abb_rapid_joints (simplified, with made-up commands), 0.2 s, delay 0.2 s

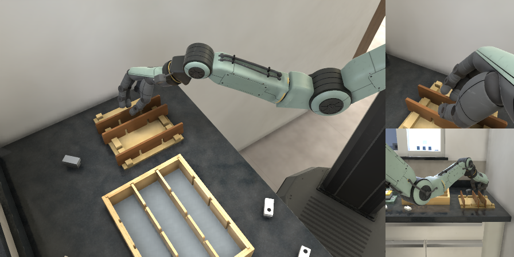R joints 60 38 70 -8 -58 53, 499 -695 974, 51 -17 -84, -21 -98 7, 16, tips 20 39 148, 31 74 150, 8 74 150, -13 48 80. Torso joints 658. Camera 919 -172 1697, -50 -36 -79, -59 81 1
MoveAbsJ [59.8,38.4,69.9,-8.0,-58.1,53.2], v10, fine, tool0;
g_MoveTo 15.7;
Set_thumb [19.9,38.9,148.2];
Set_index [30.9,73.8,150.2];
Set_middle [8.0,73.7,149.8];
Set_ring [-13.4,48.1,79.5];
Set_torso [657.9];

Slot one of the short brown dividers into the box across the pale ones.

MoveAbsJ [60.1,40.5,63.2,-16.1,-55.3,63.0], v200, fine, tool0;
g_MoveTo 15.9;
Set_thumb [19.9,38.6,148.6];
Set_index [30.6,74.6,149.6];
Set_middle [8.0,73.4,149.8];
Set_ring [-13.4,48.1,79.6];
